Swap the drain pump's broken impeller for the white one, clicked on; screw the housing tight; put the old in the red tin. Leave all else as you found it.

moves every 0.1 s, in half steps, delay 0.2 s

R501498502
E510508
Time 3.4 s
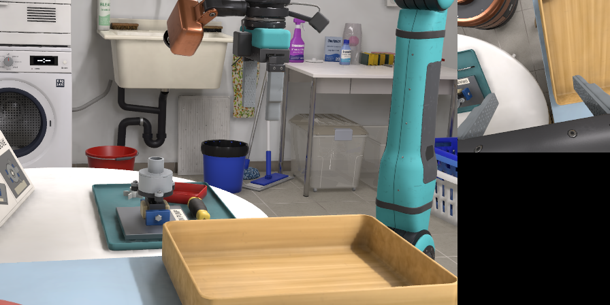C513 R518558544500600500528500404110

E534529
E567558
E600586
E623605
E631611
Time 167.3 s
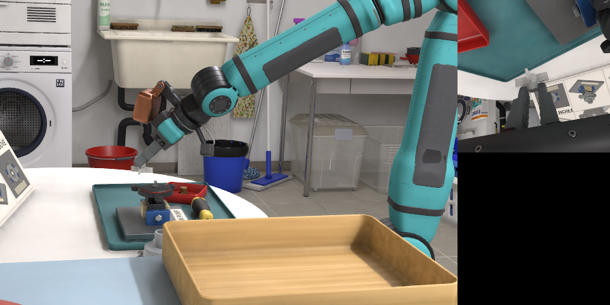C513 R459605650432572514481501402014

R540464390500480498500
R539476392500478500500
R532496408498480500500
R524514430498482500500
R516520459
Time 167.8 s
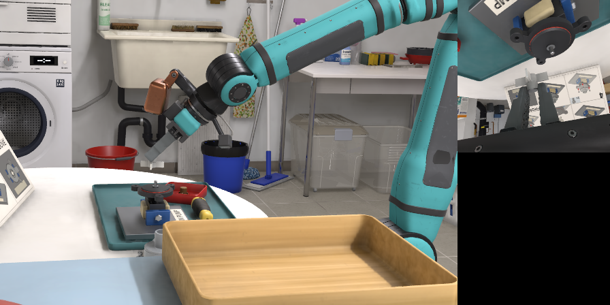C513 R466598630431572505493501400014

R507518480
R504510492
hold
hold
hold
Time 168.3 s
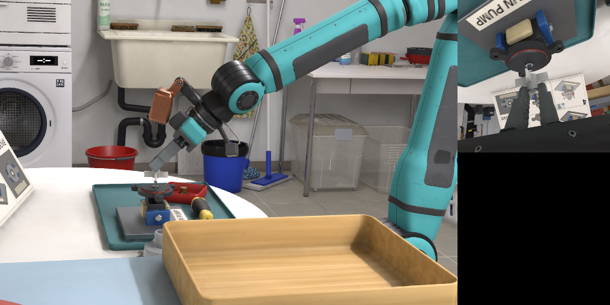C513 R468601623431572500500500400014

R502504502
R500508502
R500514502
R500518500
R502520500
R502520500
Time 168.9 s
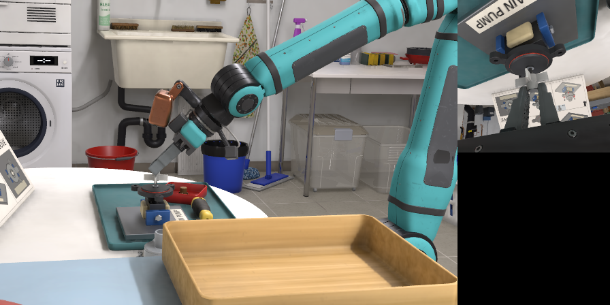C513 R468604623431572500500500400014

R502518500
R502516500500500498500
R502520500
R502522500
R502520502
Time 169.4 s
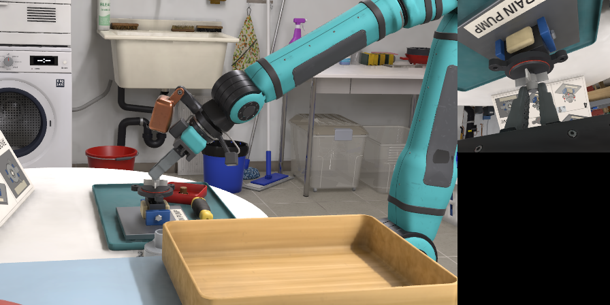C513 R468606623430572500500500400014

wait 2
R502516502
R502512500
R502506500
R502500500
R502496500
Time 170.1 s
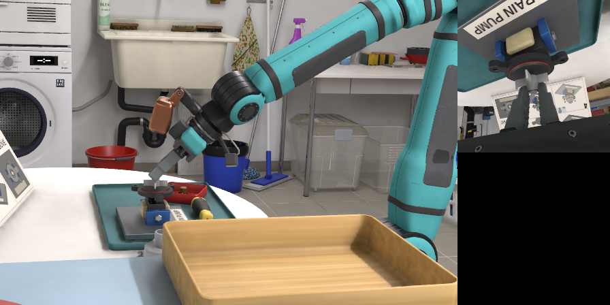C513 R468606623430572500500500400014

R502494502
hold
hold
hold
R502496500
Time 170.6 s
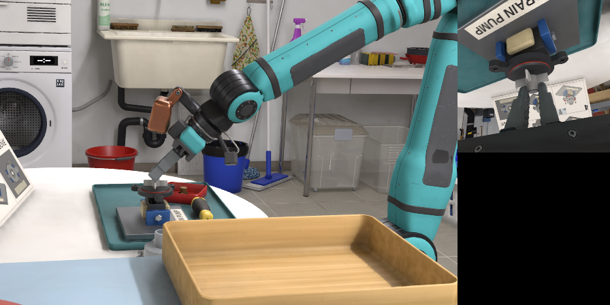C513 R468606623431573500500500400014

R502498500500500502515
hold
hold
hold
hold
hold
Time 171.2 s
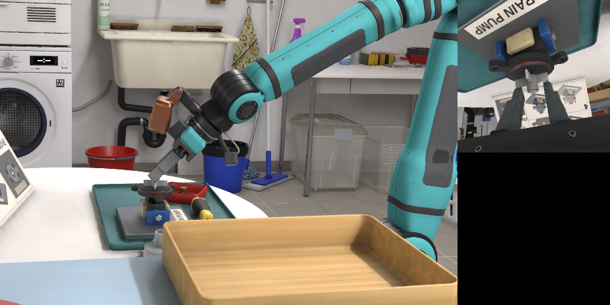C513 R468606623431572500500500400029

R508492502
R516482500
R534466494500498500500
R550454484500496500505
R564452462500492498500
R568462438500490498506
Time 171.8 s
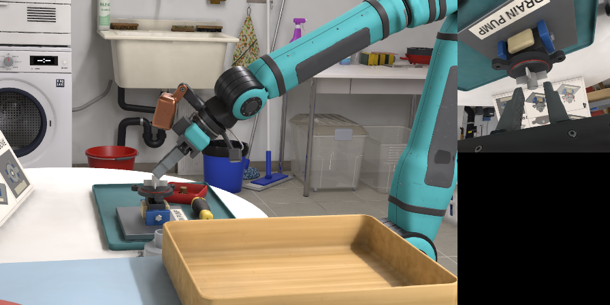C513 R471603623431572500500500400029

R563480411500486498500
R555496392500484498504
R546514378500484498500
R539526372500484496504
R530536372500484496500
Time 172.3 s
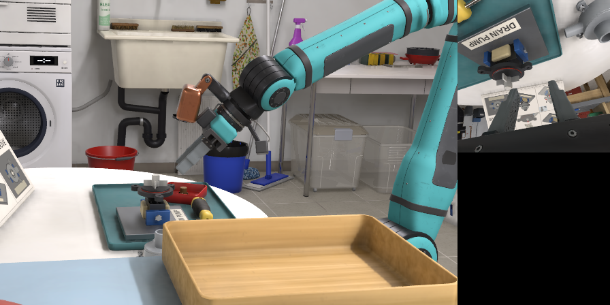C513 R484598605432573494509501400043

R520542375498486498500
R509550384498488498500
R500554397498488498500
R493550420
R490538445498494500503
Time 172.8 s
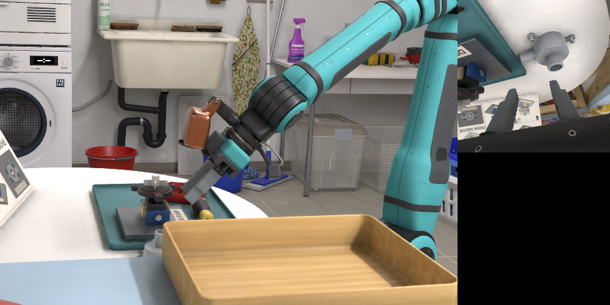C513 R488606583434574489517501401047

R491522472
hold
hold
hold
hold
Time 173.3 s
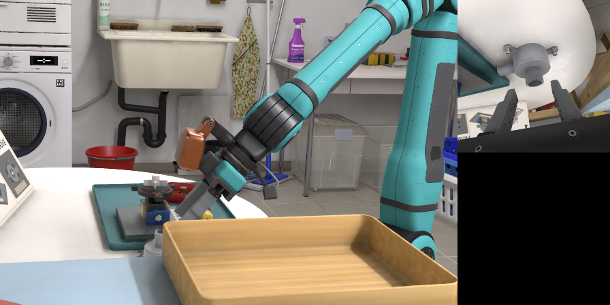C513 R486612574434574486520500402050

R502498500
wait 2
R494506499
R486516497
R473530494
R463540492
R463540492
R467536493
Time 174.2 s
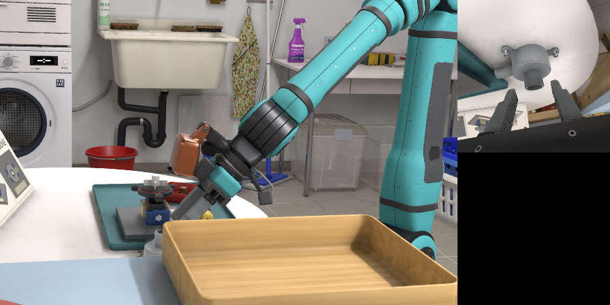C513 R483616573434574486521500402050

R476524497500500500500
R486516499
R494508501
R498502500
hold
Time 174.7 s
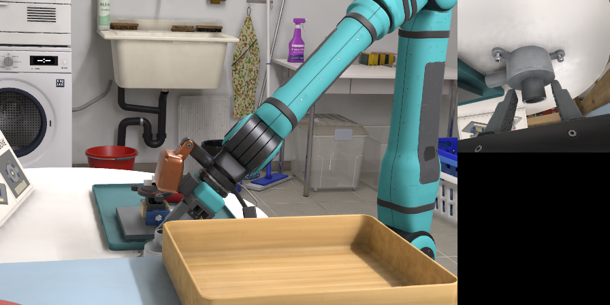C513 R478622572435574486520500402050

hold
hold
R502498500500500500460
R502498500500500500460
R502498500500500500460
R502498502500500500490
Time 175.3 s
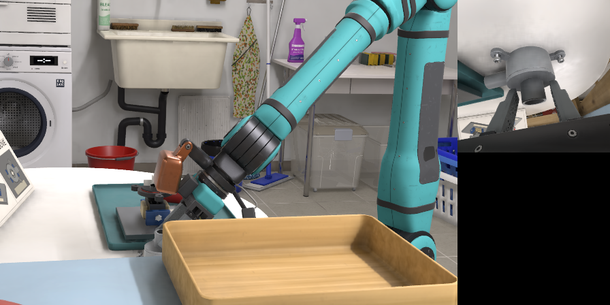C513 R477622572435574486520500402035

R502498502500500500490
R502498502500500500490
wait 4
R500490500
R502480502
R500460510
R497442522
R493426542
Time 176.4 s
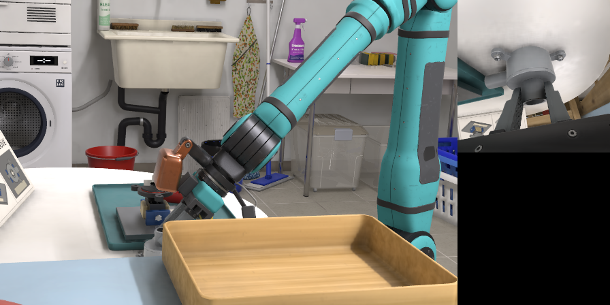C513 R477621572435575487520500402031

R490418559
R488418577
R486422587
R484428593
R484430597
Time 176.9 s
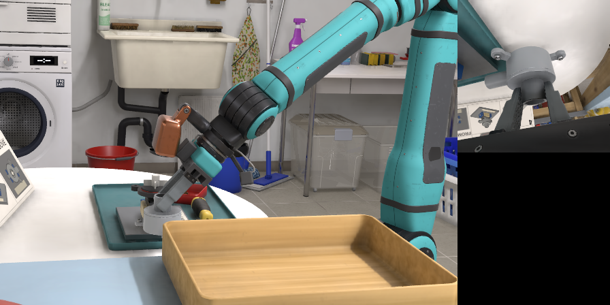C513 R476607582435575486521500402031

R483434599
R483440601
R482446605
R481452606
R482466603
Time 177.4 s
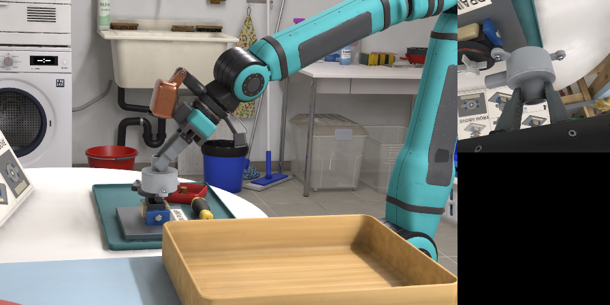C513 R472594602435575486521500402031

R484484593
R489512571
R494532548
R499544526
R499542512
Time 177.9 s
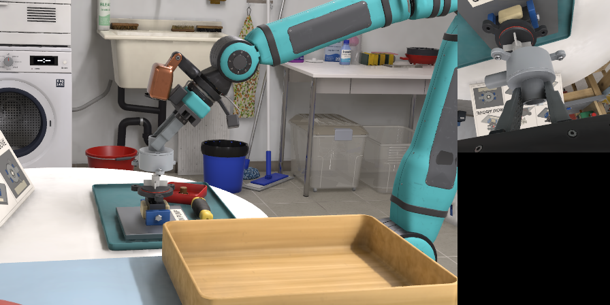C513 R468590620435575486521500402031

R501534504
R502522500
R502510500
hold
hold
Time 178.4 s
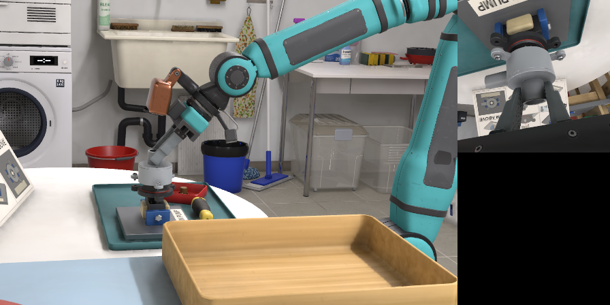C513 R468598622435574487520500402031

hold
R502500502
R502504502
R504510503
R504512503
R504514503
R502514500
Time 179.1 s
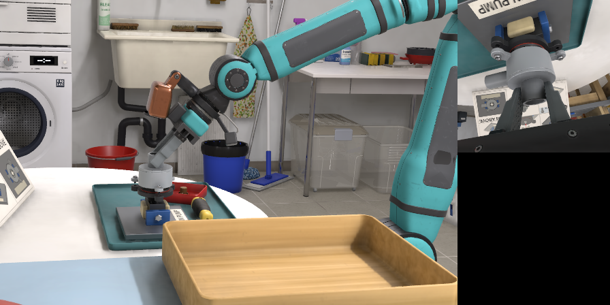C513 R468599623435575487520500402031

R502512500
R502508500
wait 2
R502502500
R500500500500500500518
hold
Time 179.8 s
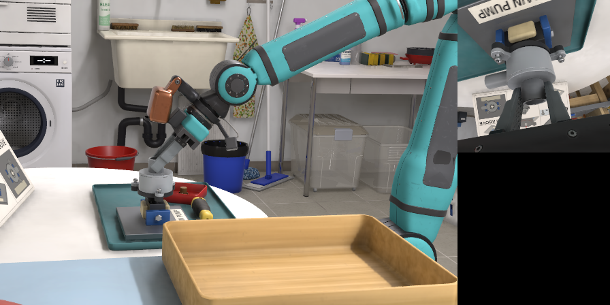C513 R468601623435574486520500402031

hold
hold
hold
hold
R510490502
R518480504500498500500
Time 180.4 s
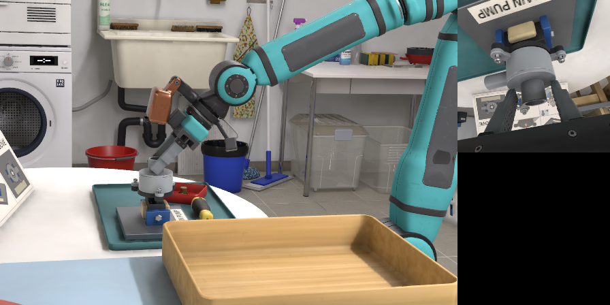C513 R468602623435574487520500402049

R531466508500494500500
R540458513500486500500
R541462517500474500500
R539472520500464500500
R533482522501456498500
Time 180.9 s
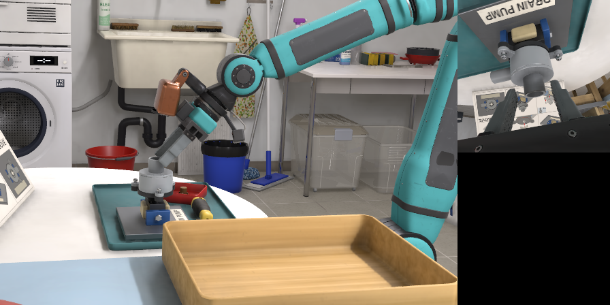C513 R473597624435575484525500403049

R530490525501450498500
R528500531501444498500
R524508536500438500500
R525520545500428500500
R526530556500418500500
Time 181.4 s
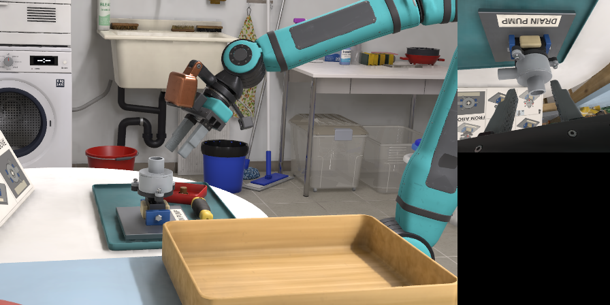C513 R479595629445576464555500416049

R527540563500410500500
R527548569500406497497
R528558573501404497500
R529564575503402496500
R529570570503406497500
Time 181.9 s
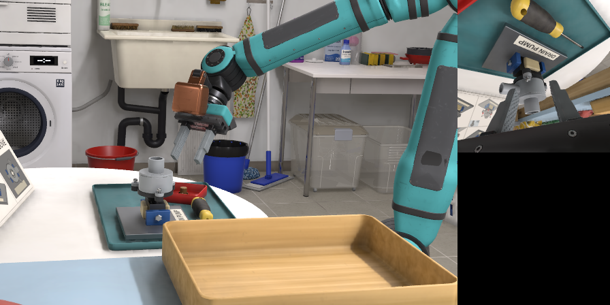C513 R485603642478576439594501467046

R527574560504414497500
R523568545502432498500
R517556527502452498500
R512536514502472498500
hold
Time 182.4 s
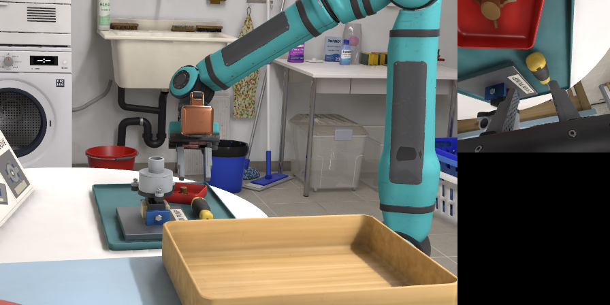C513 R489617654513576437598501521046

R506506501
hold
R502500499
hold
hold
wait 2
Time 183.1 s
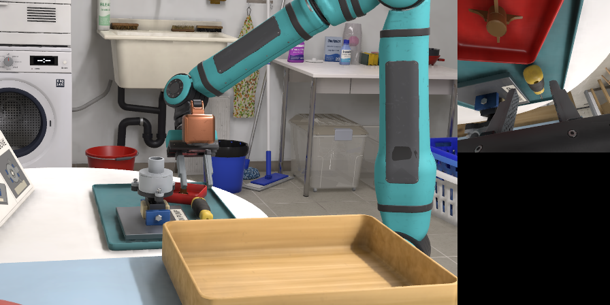C513 R490619654517577438596500526046

R503498497
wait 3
R501500498
R504506493
R506514485
R511528474500502500500
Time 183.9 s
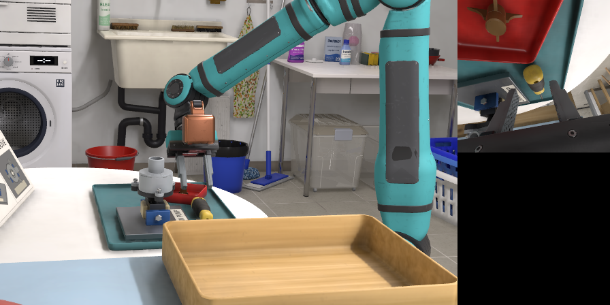C513 R490620654517577438596500526046

R514540464
R514544462
R512540464
R509528473
R507518483
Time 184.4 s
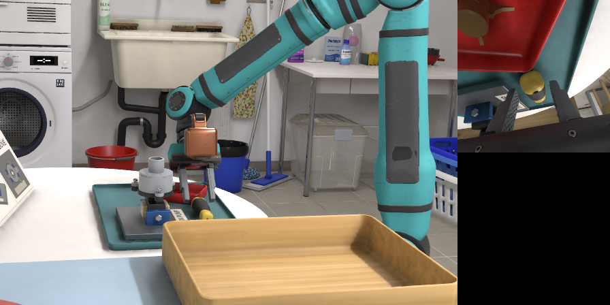C513 R492627648517577438597500526046

hold
hold
hold
hold
R501498498500500500460
R501498498500500500460
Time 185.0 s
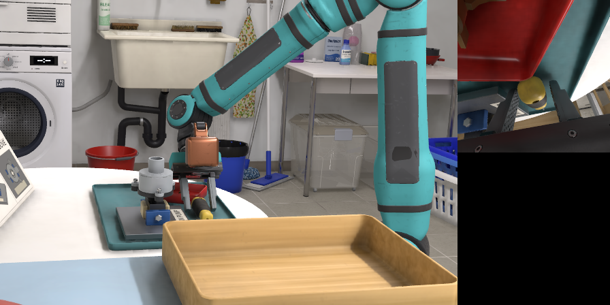C513 R493630645517577438597500526046

R502498499500500500460
R502498499500500500490
R502498501500500500490
R502498501500500500490
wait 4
R500490500
R500480500503500503500
R495454503513498506500
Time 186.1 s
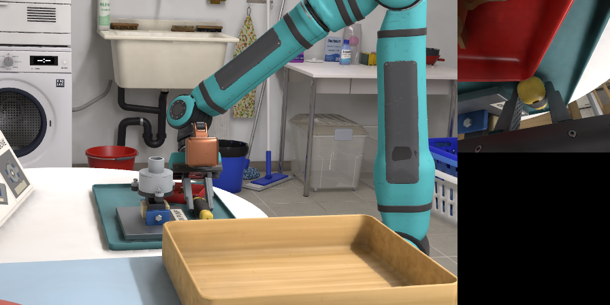C513 R493630645517577438597500526033

R492428508525494509500
R483402516542490513500
R477384525557486518500
R470374531570484523500
R469368532581482530500
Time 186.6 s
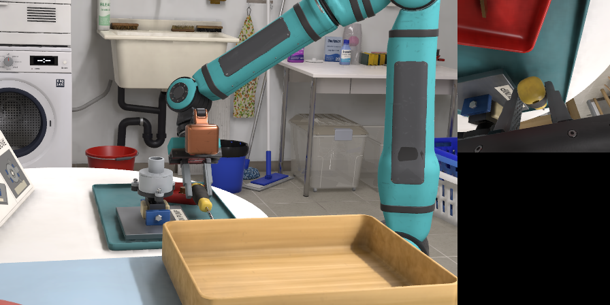C513 R491618647515586451596500529033

R473372529589480537500
R481380523593478541500
R494400515594476545500
R505420504593476548500
R518448491587478549500
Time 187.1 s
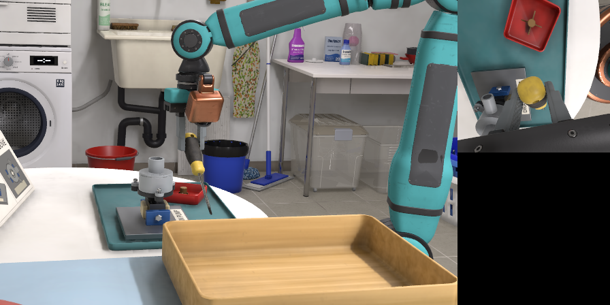C513 R485594653496600509591500542033

R527472478582478550500
R531492474568480546500
R528506473553484536500
R522508481533490523500
R513506487517494511500
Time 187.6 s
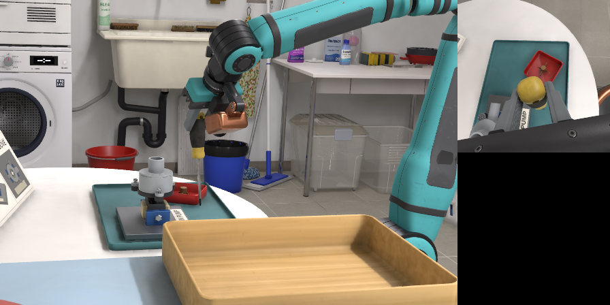C513 R489585651464575556584500554033

hold
hold
hold
hold
hold
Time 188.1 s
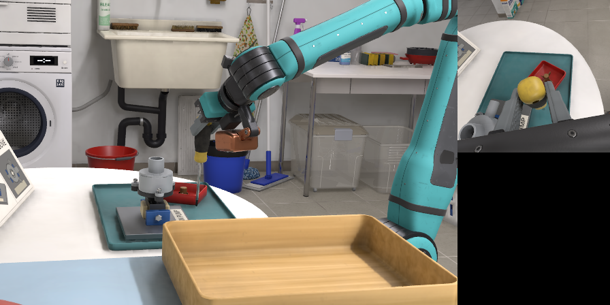C513 R491587649454562564581500558033

R502498501
hold
R502498504
hold
hold
R503498500
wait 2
R502500501
R502504501
R502510501
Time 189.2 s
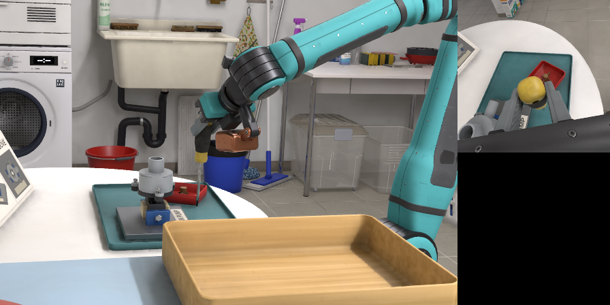C513 R491587649455562564581500558033

R501516498
R501518498495500497500
R500518500487500491500
R500514503476500483500
R500512503464500474500
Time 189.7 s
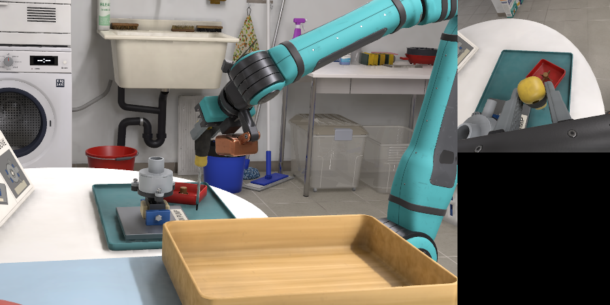C513 R491589649455563563581500558033

R499514504456500469500
R499514504453500466500
R498512506451500465500
R498512506453500466500
R498512506454500465500
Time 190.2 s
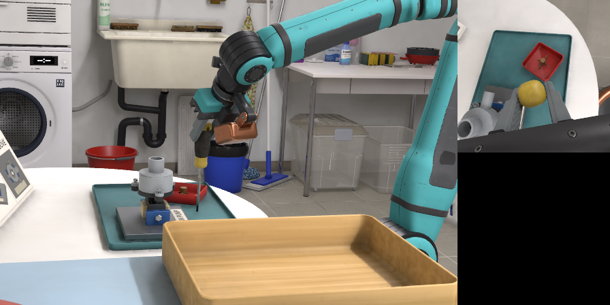C513 R491590649466581547581500558032

R499510504454500465500
R499510504454500465500
R500510503453500466500
R500508503459500471500
R502508501468500477500
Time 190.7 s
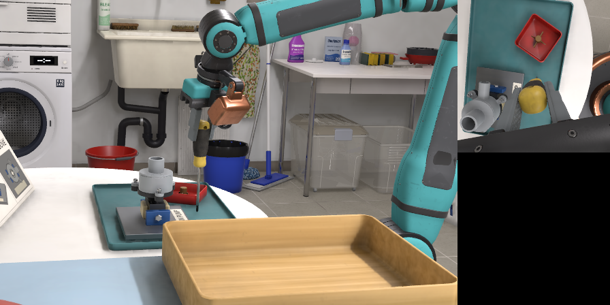C513 R490591650489598516581500558032

R502508501479500485500
R503506500
hold
hold
hold
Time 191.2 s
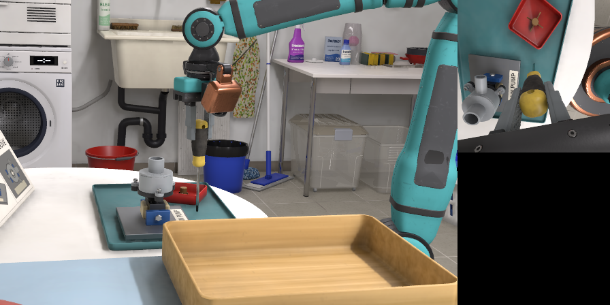C513 R490591651500600499581500558031

R504502498
R502494497498500499500
R499478494500494500500
R495458489502484501500
R485436479503466502500
R475422466502452501500
R465414455502442501500
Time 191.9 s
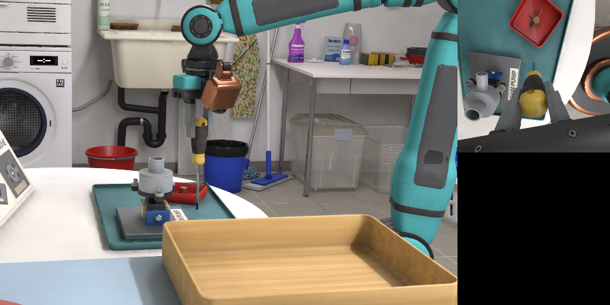C513 R490588650501600499578500562031

R458414445500436500500
R456418440500430500500
R456426438498430501500
R462448446498436501500
R470470457498448501500
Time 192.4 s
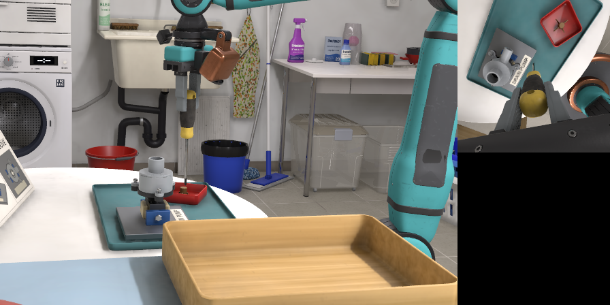C513 R482571640500600501545499589031

R482490472500466500500
R490502486
hold
hold
hold
